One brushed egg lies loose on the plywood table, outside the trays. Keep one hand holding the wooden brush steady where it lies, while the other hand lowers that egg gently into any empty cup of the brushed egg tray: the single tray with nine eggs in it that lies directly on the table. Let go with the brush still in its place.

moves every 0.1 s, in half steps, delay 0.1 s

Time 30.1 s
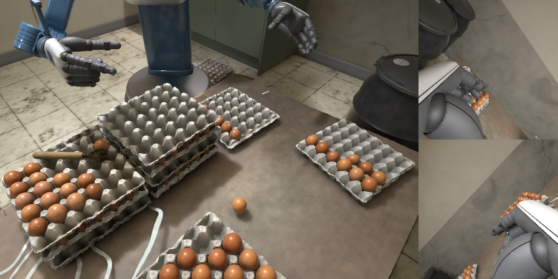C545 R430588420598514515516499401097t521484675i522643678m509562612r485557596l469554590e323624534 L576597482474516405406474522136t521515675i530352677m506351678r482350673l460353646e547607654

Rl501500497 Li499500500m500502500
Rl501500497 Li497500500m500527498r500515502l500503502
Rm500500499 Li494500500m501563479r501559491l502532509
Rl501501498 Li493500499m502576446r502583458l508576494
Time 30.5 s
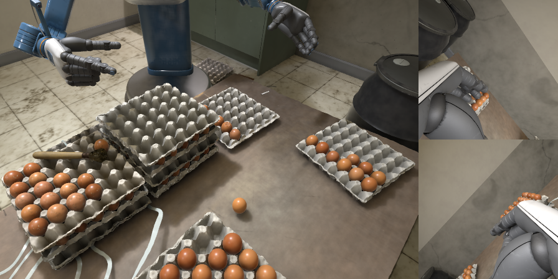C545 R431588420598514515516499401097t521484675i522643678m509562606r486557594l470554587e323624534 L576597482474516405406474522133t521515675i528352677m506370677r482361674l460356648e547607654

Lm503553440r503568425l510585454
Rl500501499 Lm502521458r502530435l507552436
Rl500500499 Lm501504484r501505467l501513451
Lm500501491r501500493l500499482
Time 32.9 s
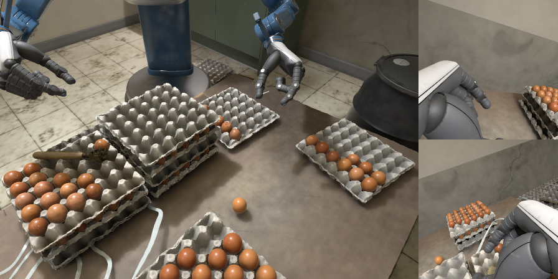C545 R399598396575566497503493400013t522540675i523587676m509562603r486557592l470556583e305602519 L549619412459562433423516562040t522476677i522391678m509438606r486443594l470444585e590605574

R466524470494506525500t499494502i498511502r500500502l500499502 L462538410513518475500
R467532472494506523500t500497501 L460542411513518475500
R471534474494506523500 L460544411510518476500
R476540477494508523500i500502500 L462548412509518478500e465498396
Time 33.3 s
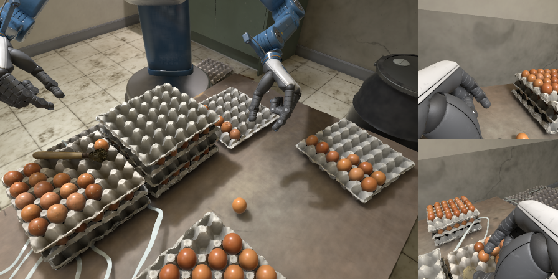C545 R392604389563577492500490400023t521535677i521597678m509562605r486557594l469555585e304599517 L542629394463574444435522573041t522476676i522391678m509438606r486443594l470444585e587603552

R482540479495506522500 L462552416509516478500e459498400
R487542483496506520500 L463556420509514480500
R490542486496506518500e517512493 L465560427508514482500
R497540491498504514500 L469560439504510487500
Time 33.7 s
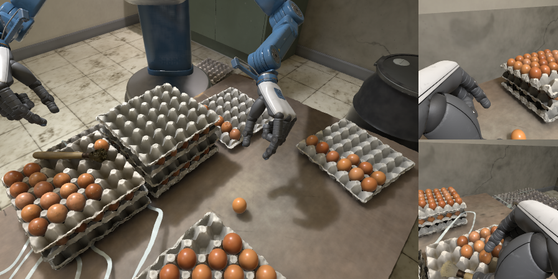C545 R388613385551585488498487401024t521535677i522598678m509562605r486557594l469555585e305599516 L535641378469583454448525581041t522476676i522391678m509438606r486443594l470444585e579603534

R500536494497502508500 L474556451503504492500
R501532496 L478552465
R501528498 L483546473498500499500
R503522499 L489540484
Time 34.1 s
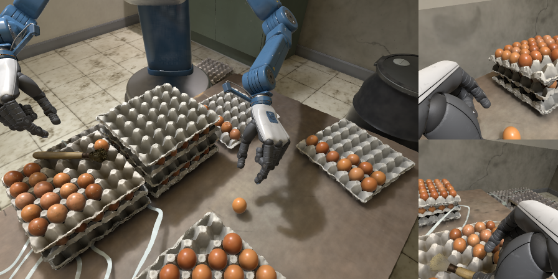C545 R387621383547587486497486401024t521535677i522598678m509562605r486557594l469555585e307601516 L531653368471586457452526584041t522476676i522391678m509438606r486443594l470444585e571606526

R502518501 L490532491
R502510501 L494520498
hold
hold
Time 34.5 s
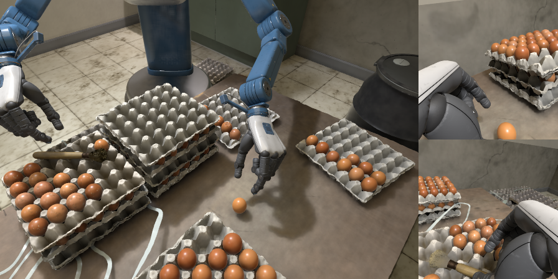C545 R388625383547587486497486401024t521535677i522598678m509562605r486557594l469555585e307602516 L529659366471585457452526584041t522476676i522391678m509438606r486443594l470444585e568608525

hold
R499498502
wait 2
L499496502
R501496504 L499494502
hold
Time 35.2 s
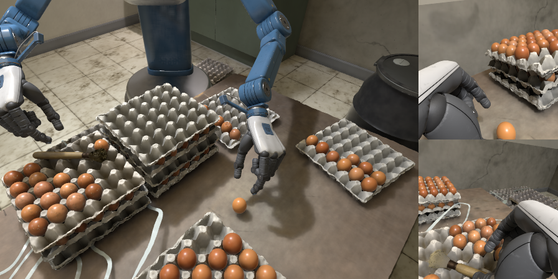C545 R388624383547587486497486401024t521535677i522598678m509562605r486557594l469555585e307602516 L529658367471585457452526584041t522476676i522391678m509438606r486443594l470444585e568608526

hold
hold
R499508497 L499506497
R500520494 L498518493e485502487
R503536492 L495530490e478504482
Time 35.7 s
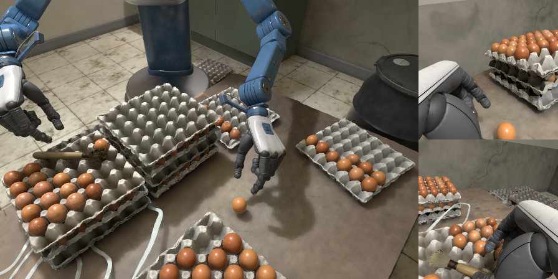C545 R388625383546587486497486401024t521535677i522598678m509562605r486557594l469555585e308602516 L529659366471585457452526584041t522476676i522391678m509438606r486443594l470444585e567609525

R503542491 L494534485e473508480
R503546491 L490540484e465512478
R505546491500502500500 L491544482500498500500e461514477
R506542494 L492544485
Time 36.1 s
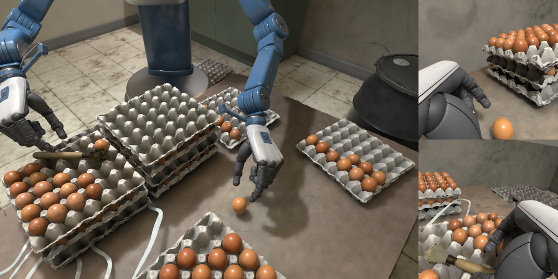C545 R388634380547588487497486401024t521535677i522598678m509562605r486557594l469555585e311605517 L528667363471585457453526584041t522476676i522391678m509438606r486443594l470444585e562610522

R507536498 L492540485
R504524499 L494530487
R504518501 L491524489
L494518494
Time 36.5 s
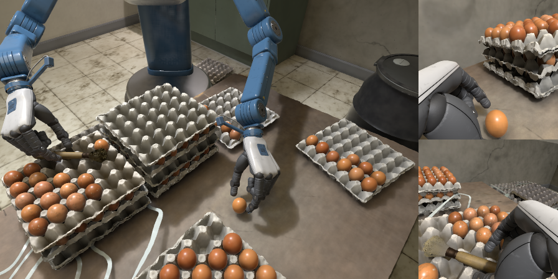C545 R390641380547587487497487401024t521535677i522598678m509562605r486557594l469555585e312607517 L526675360471585457452526584041t522476676i522391678m509438606r486443594l470444585e556612519

R500502500 L496514494
R500496500
hold
hold
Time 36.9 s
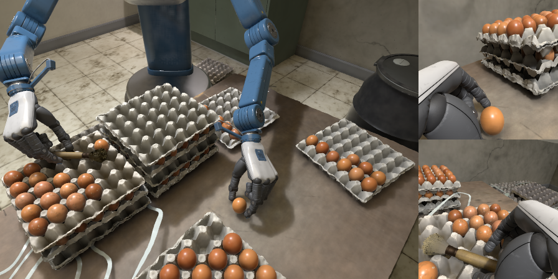C545 R390642379546588486497486401024t521535677i522598678m509562605r486557594l469555585e313607517 L526678358471585457452526584041t522476676i522391678m509438606r486443594l470444585e554613518

hold
L499496502
Rt500503500 L499494502t500497500i500501500
Rt500506500i500496500 Lt500494500i500505500
Rt500506500
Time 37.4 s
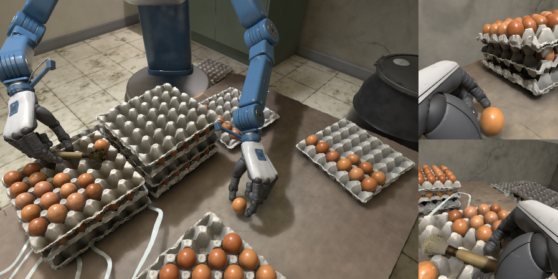C545 R390642379546588486497486401021t521537677i522597678m509562605r486557594l469555585e313607517 L526677358471585457452526584037t522474676i522392678m509438606r486443594l470444585e554613518

Rt500505500 Lt500495500i500505500
Rt500505500i500496500 Lt500496500i500504500
Rt500504500 Lt500496500i500504500
Rt500505500i500496500 Lt500496500i500504500
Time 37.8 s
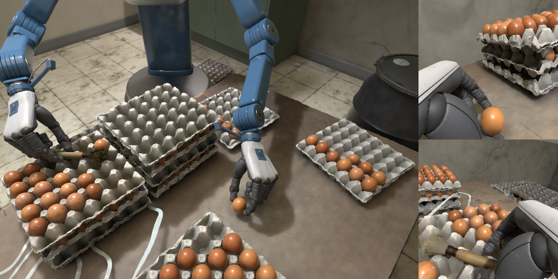C545 R390642379546588486497486401012t522544677i522592678m509562605r486557594l469555585e313607517 L526677358471585457452526584029t521468676i522398678m509438606r486443594l470444585e554613518

Rt500505500i500496500 Lt500496500i499504500
Rt500505500i500496500 Lt500496500i499504500
Rt500505500i500495500 Lt500496500i500505500
Rt499500500i500495500 Lt500499499i500503499m500500499
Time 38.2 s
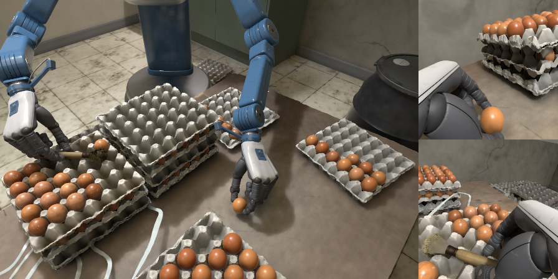C545 R390642379546588486497486401005t522549677i522588678m509562605r486557594l469555585e313607517 L526677358471585457452526584024t521465677i521400678m509438606r486443594l470444585e555613518

Ri500495500 Lt500495499i501506499m500500496r500499497l500500497
Rt500503499i500499500 Lt500491498i501509498m500501495r500500496l501500496
Rt500508498i500497499m500500499r500500498l501501498 Lm500500495r500500496
Rt501512497i501493498m500500495r500500496l501501496 Lt501490498i501509498m500500495r500500496l501499496
